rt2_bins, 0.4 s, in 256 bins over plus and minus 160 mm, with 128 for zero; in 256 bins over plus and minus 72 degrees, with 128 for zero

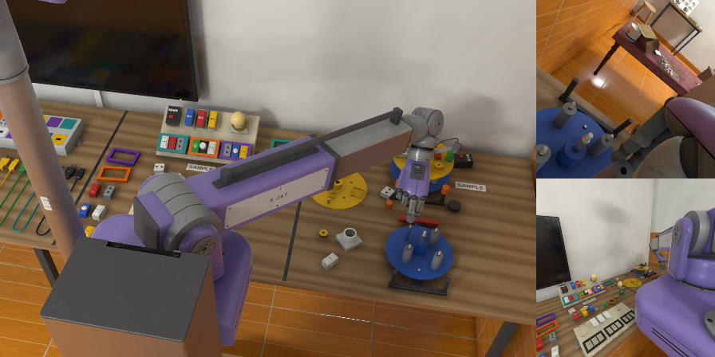R 440 -483 152, 0 0 -100, -100 7 0, 14, tips 15 32 122, 23 61 122, 6 61 123, -8 29 65, -17 31 56. Base. Camera -623 -305 1312, 68 13 -72, 19 -98 0

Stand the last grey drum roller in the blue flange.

0 126 128 127 128 128 127 255 128 128 128 128 128 128 128 128 128 128 128 128 128 128 128 128 128 128
